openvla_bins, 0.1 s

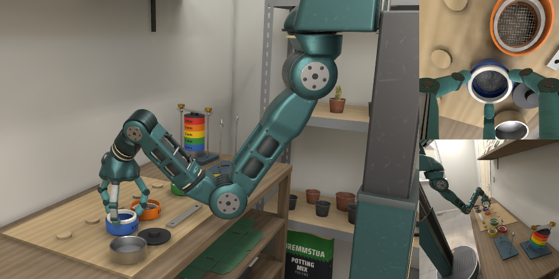R -221 183 1098, -2 97 25, 83 16 -54, 68, tips 0 -41 152, 37 22 153, -37 22 153. Base. Camera 509, 2 -97 -25

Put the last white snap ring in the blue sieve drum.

128 128 128 128 128 128 122 128 127 128 128 129 128 128 129 128 128 128 128
